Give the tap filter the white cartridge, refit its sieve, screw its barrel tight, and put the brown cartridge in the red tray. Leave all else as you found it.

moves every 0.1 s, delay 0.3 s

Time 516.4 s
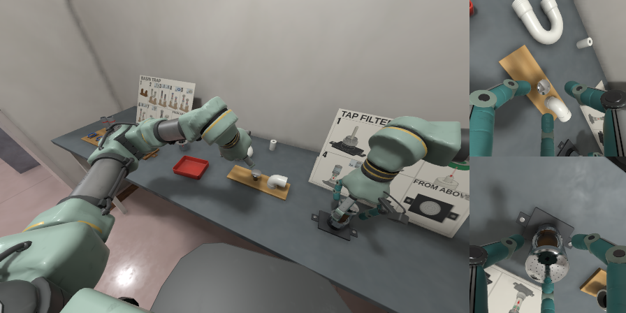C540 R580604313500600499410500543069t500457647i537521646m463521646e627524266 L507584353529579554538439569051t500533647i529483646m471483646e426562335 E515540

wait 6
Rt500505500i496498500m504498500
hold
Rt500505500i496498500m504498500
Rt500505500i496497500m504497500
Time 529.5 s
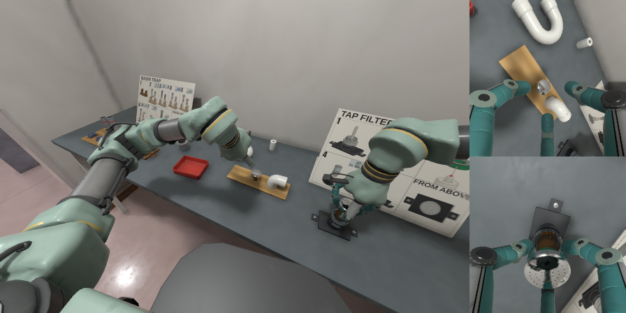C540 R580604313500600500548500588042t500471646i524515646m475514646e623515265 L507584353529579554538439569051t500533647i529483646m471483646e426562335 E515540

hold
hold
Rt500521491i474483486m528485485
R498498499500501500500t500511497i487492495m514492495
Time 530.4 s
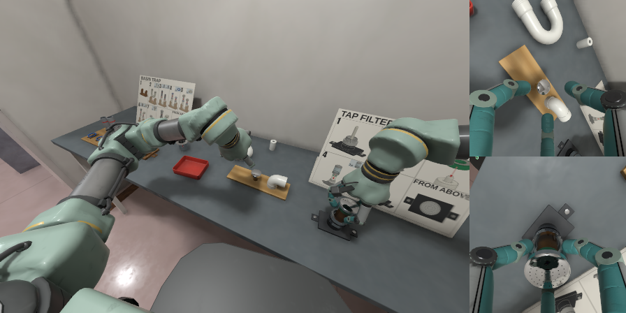C540 R580603313500600500527500596045t500469646i526516647m474516647e623515265 L507584353529579554538439569051t500533647i529483646m471483646e426562335 E515540

R499499499500562500500t500497500
R500499499500569500500t500498500i503501500m497502500
R500499499501572500500e502504501
R500498499501572500500t500499500
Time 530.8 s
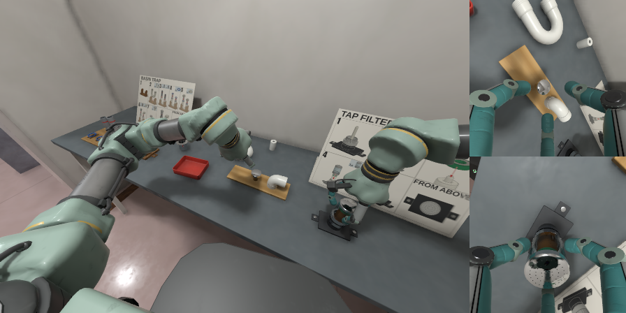C540 R580603313500600500555500583054t500465646i530518647m470517646e623515265 L507584353529579554538439569051t500533647i529483646m471483646e426562335 E515540

R499498499501573500500
R499499499500573500500e502505502
R499499499500573500500
R499499499500572500500
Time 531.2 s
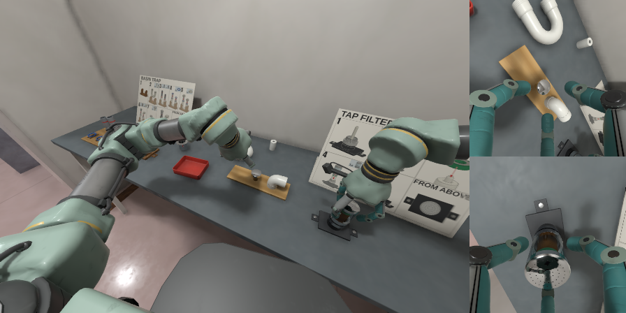C540 R580603313500600500600500509057t500463646i531518647m468519646e623516265 L507584353529579554538439569051t500533647i529483646m471483646e426562335 E515540

R500499499500572500500e501505502
R500499499500572500500
R500499499501573500500
R499498499501573500500e502506502
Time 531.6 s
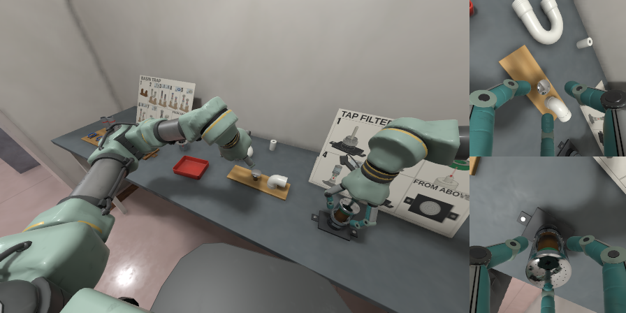C540 R580603313500600500576500435057t500463646i531518647m468519646e624517265 L507584353529579554538439569051t500533647i529483646m471483646e426562335 E515540

R499498499501573500500
R499499499500573500500
R499499499500572500500
R499499499500572500500e501505502
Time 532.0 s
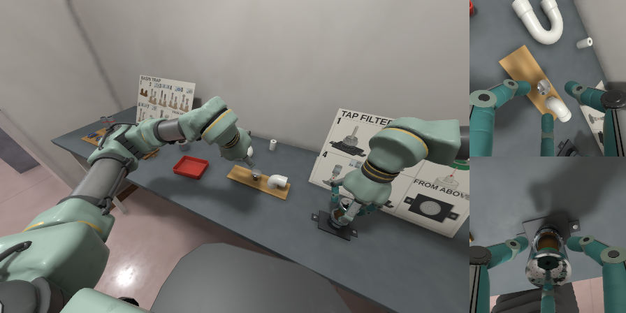C540 R580603313500600500505500400057t500463646i531518647m468519646e625518265 L507584353529579554538439569051t500533647i529483646m471483646e426562335 E515540

R499499499500572500500
R500499499500573500500
R500499499500573500500e502506502
R500498499501573500500
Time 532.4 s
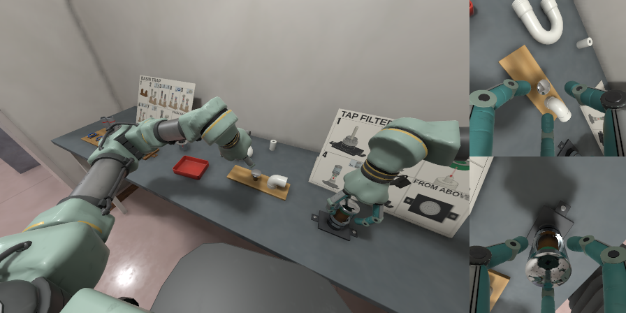C540 R580603313500600500439500420057t500463646i531518647m468519646e625519265 L507584353529579554538439569051t500533647i529483646m471483646e426562335 E515540

R499499499501573500500
R499499499501569500500e502507502
R499499499500550500500
R499499499500528500500
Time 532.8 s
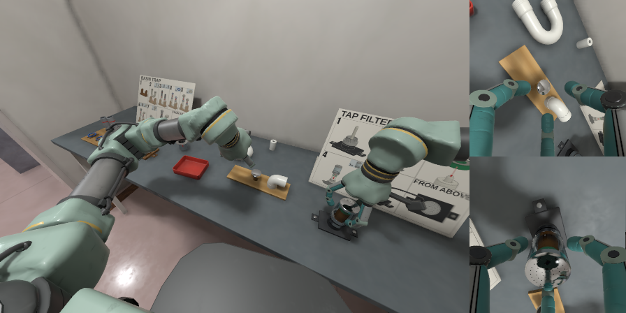C540 R580603313500600500401500489057t500463646i531518647m468519646e626520265 L507584353529579554538439569051t500533647i529483646m471483646e426562335 E515540

hold
hold
R500498499
hold
